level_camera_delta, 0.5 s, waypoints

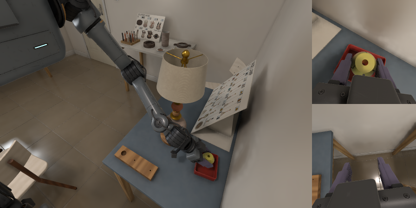R -177 437 -12, 56 77 -31, -48 0 -88, 60. L 237 610 294, 75 66 -11, -16 1 -99, 53. Base. Camera 1428, 0 68 73, 100 0 0

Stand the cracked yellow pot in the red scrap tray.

R500500500 L509548498500499500492 B500500500
